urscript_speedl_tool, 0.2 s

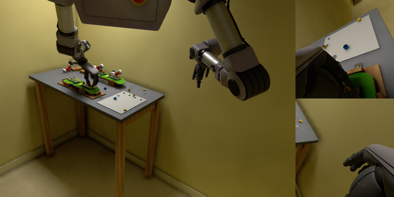R 285 343 979, 0 100 0, 9 0 100, 96, tips 15 -12 123, 26 105 124, 5 106 125, -16 106 122, -40 102 103. L -322 502 1209, 0 100 0, -98 0 22, 7, tips 18 -36 124, 21 -59 125, 5 -56 125, -12 -42 57, -27 -39 52. Base. Camera 1348, 4 43 90, 100 -8 0

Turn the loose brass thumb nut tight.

speedl(in_tool([0.000, 0.000, 0.000, 0.00, 0.00, 0.00]), a=5) # right
rq_move(0) # right
set_thumb([0.000, 0.000, 0.000]) # right
set_index([0.000, 0.000, 0.000]) # right
set_middle([0.000, 0.000, 0.000]) # right
set_ring([0.000, 0.000, 0.000]) # right
set_little([0.000, 0.000, 0.000]) # right
speedl(in_tool([0.005, -0.006, 0.000, 0.00, 0.00, -1.61]), a=5) # left
rq_move(236) # left
set_thumb([0.001, 0.006, 0.000]) # left
set_index([0.000, -0.005, 0.000]) # left
set_middle([0.000, -0.005, 0.000]) # left
set_ring([0.000, 0.000, 0.000]) # left
set_little([0.000, 0.000, 0.000]) # left
set_base([0.000, 0.000, 0.00])
